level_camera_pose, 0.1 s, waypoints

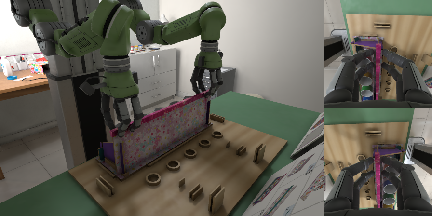R -102 265 487, 0 100 1, -71 0 70, 17, tips 19 -16 147, 18 16 147, -18 16 147, -18 -16 146. L 158 266 751, 0 100 0, 71 0 -70, 17, tips 18 16 147, 18 -16 147, -18 -16 147, -18 16 147. Base. Camera 1257, 0 40 92, 100 1 0
R474566372500600501429500570017t500500500i500500500m500500500r500500500 L539566438500600500571500430017t500500500i500500500m500500500r500500500 B500500500

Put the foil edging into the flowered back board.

R474564372500600500429500570024t500496500i500504500m500504500r500496500 L539564438500600500571500430024t500504500i500496500m500496500r500504500
